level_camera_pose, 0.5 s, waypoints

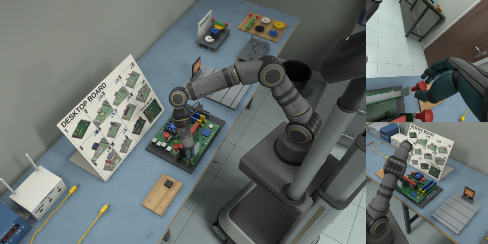R 17 1031 651, -1 100 0, 20 0 -98, 26, tips 13 20 105, 20 59 105, 5 58 105. Base. Camera 1157, 0 79 61, 100 0 0
R504758413499600500520500402026t500500500i500500500m500500500 B500500500

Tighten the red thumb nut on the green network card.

R504758413500600500594500466014t500507500i500495500m500495500
